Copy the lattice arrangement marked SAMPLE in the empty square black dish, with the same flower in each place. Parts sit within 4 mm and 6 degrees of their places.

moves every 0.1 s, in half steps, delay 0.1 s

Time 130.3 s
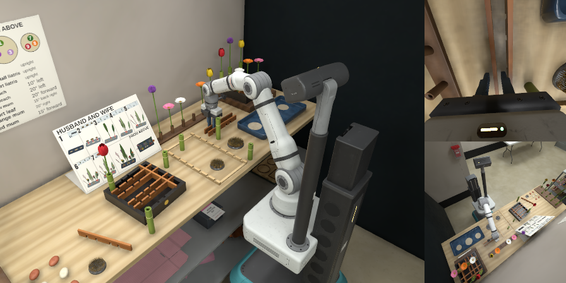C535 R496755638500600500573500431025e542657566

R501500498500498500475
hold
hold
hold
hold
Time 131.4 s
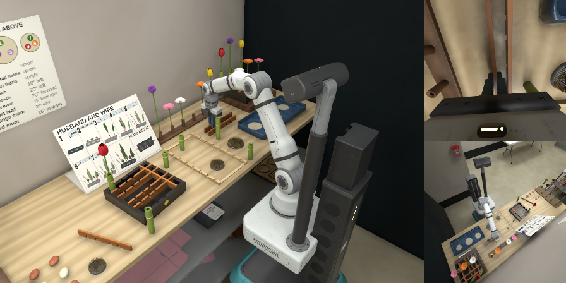C535 R496750637500600500574500432007e543656565

R494414470500474500500
R488412445500452500500
R483412424500434500500
R481412412501424498500
R479412412501422498500
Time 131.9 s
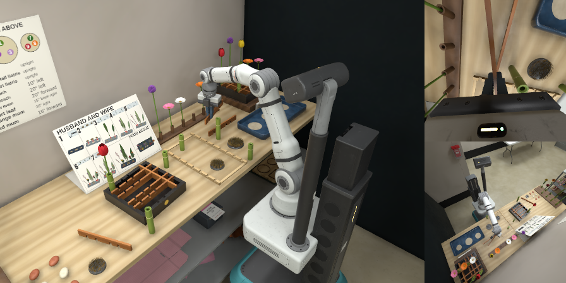C535 R493727623500600501596500471007e548646550

R479412412500422500500
R479412412500422500500
R479414412500422500500
R479414412500422500500
R477416415500422500500
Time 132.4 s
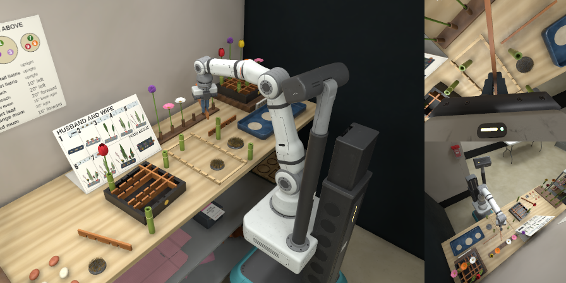C535 R487705600499600501592500540007e555640535

R472418420500422500500
R465428426500422500500
R456436433500422500500
R444446444500422500500
R432462454500422500500
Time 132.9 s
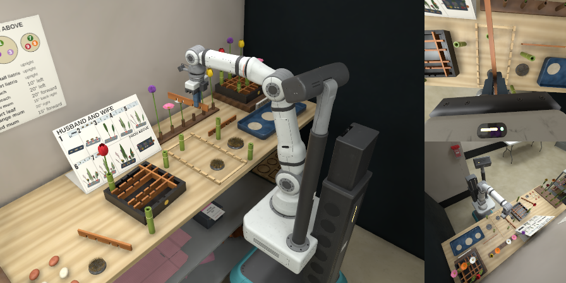C535 R477687582498600501545500589007e555639529

R424486464500422500500
R423506466500422500500
R427522461499422502500
R431532456499422502500
R439536452501422503500
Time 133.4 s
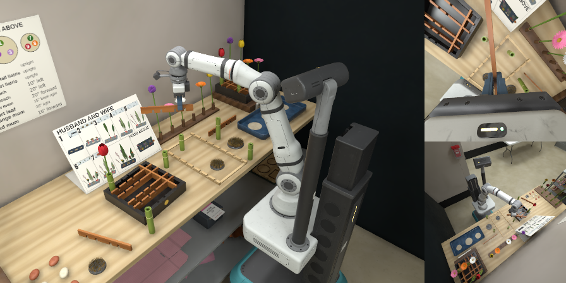C535 R459689572498600499476500597007e542643531

R442540449502422501500
R443542445499422502500
R444544444499422502500
R446546442499422502500
R449546441500422500500
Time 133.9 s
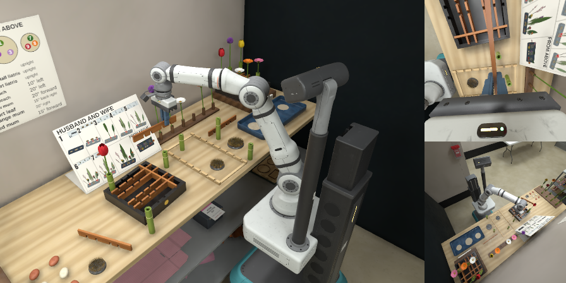C535 R443701556499600498415500553007e533646528

R447546440500422500500
R446546442500422500500
R449546441497422501500
R449548441497422501500
R449548441499422502500
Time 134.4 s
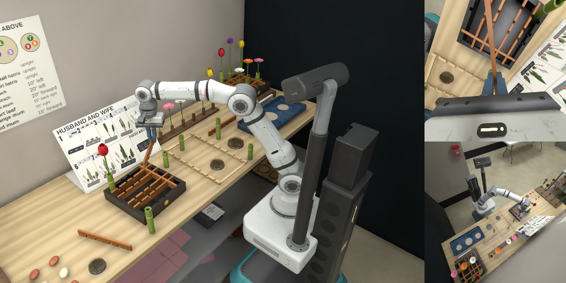C535 R431712542501600496400500493007e521653525

R448548443500422500500
R448546443500424500500
R448550443498424499500
R455562448500432500500
R464574459500444500500
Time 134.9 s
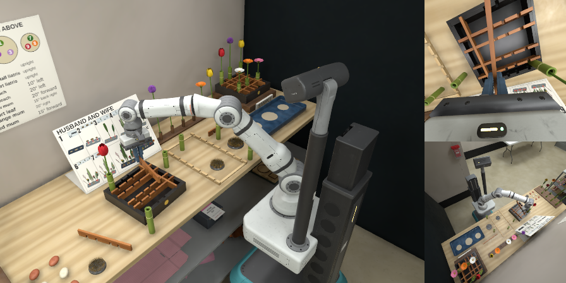C535 R417728527504600498430501429007e508663520

R477568475499466502500
R491552490499484502500
R499526497
hold
R500500500
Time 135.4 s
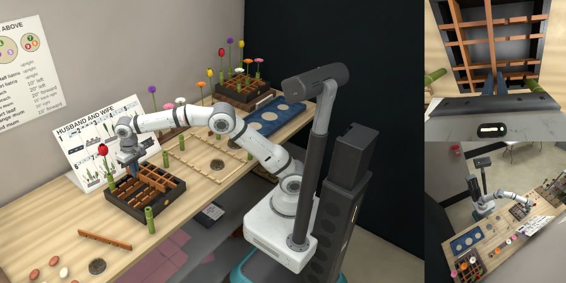C535 R415737525503600498438500421007e505666519

hold
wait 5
R499506502498500499500
R499514504
R499520504
R501522503
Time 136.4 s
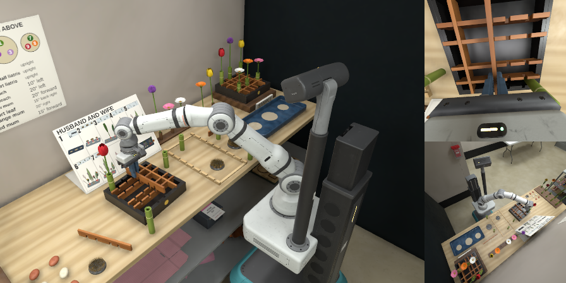C535 R414739525504600497438500421007e504667519

R499518497
R497516497498500499500
R497510503
R498506510
R496508505500500500500
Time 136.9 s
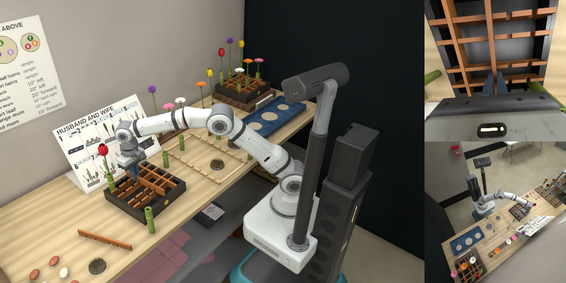C535 R414743526504600496438499421007e503668520

R496508499
R500512500
R502512505502500501500
R503512503503500503500
R501512498503500503500
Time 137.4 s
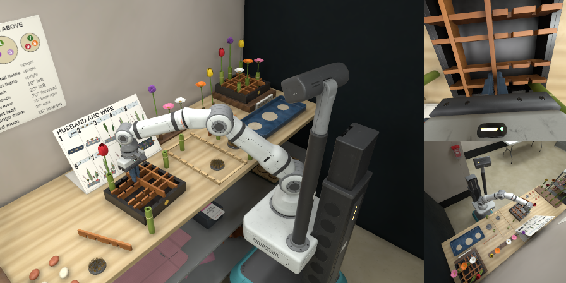C535 R414745526502600497438499421007e503667519

R501514498503500503500
R500512500504500506500
hold
hold
hold
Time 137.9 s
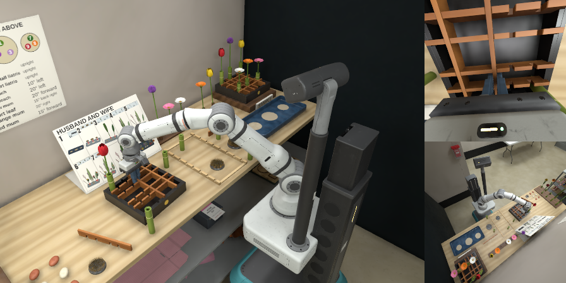C535 R414748525500600499438499421007e504666519

R500500500502500501514
hold
hold
hold
hold
hold
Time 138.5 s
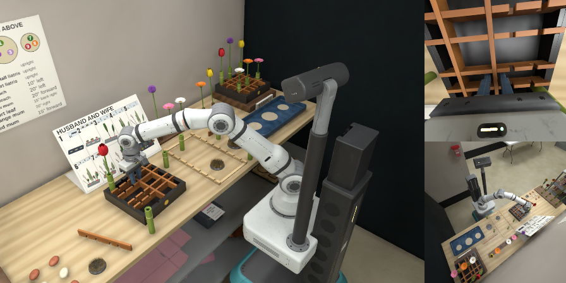C535 R414748526500600500438500421021e504666519

R500472500
R501444503500502500504
R508422513499512502500
R519420530501526503500
R535422557503550503500
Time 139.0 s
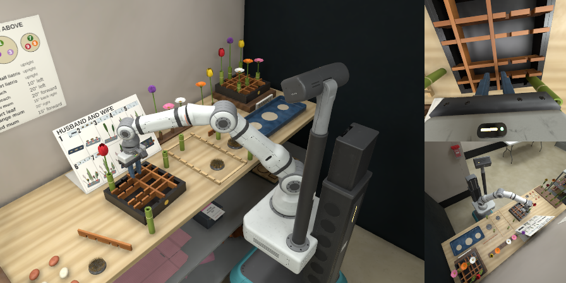C535 R416732530498600501429499430025e508662519

R548430579505572504500
R555436590508582503500
R556436593510584502500
R558436591510584502500
R558438593508584501500
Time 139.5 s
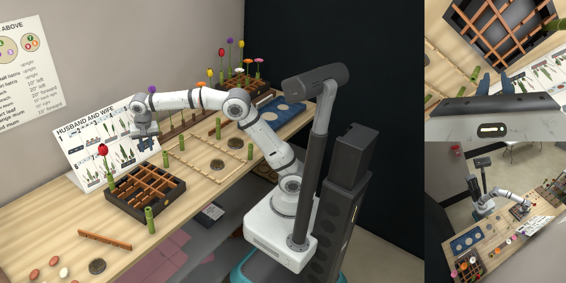C535 R430715553499600509400499495025e521653525

R558438591509582499500
R559442589510582497500
R563450584508584495500
R564460581508584495500
R563472578507584492500
